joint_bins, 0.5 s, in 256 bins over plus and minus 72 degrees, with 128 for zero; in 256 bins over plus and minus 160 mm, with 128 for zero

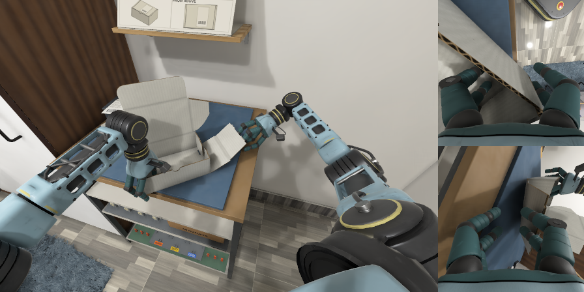R joints 30 55 -9 61 110 -98 -94, 498 -393 52, 18 83 -53, 3 53 85, 30, tips 19 -24 131, 19 23 131, -19 23 131, -19 -23 131. L joints 76 -4 -76 57 70 -96 3, 518 -51 28, -1 2 -100, -57 82 2, 71, tips 18 43 129, 19 -44 129, -19 -42 129, -19 43 129. Torso joints 601. Base. Head -33 43. Camera 120 -47 506, 61 -40 -68, -54 -84 0

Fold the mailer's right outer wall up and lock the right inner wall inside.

124 128 126 148 128 139 142 163 128 124 128 128 140 127 128 133 128 128 123 128 128 128 128 127 128 129 128 156 128 128 128 128 129 129 128 128 129 128 128 128 129 128 128 128 128 128
